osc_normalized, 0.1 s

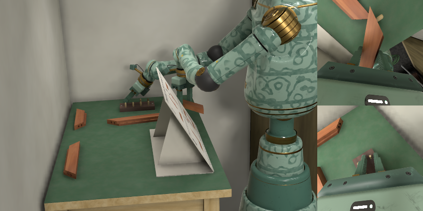R 678 -204 41, 69 -12 -71, -17 -99 0, 22. L 398 -54 76, 1 0 -100, -64 -77 0, 44. Base. Camera 240 1931 765, 13 -94 -33, -99 -12 -5

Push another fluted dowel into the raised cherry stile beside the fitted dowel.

[0.000, 0.000, 0.000, 0.000, 0.000, 0.000, 0.61, 0.000, 0.000, 0.000, 0.000, 0.000, 0.000, 0.38, 0.000, 0.000, 0.000]
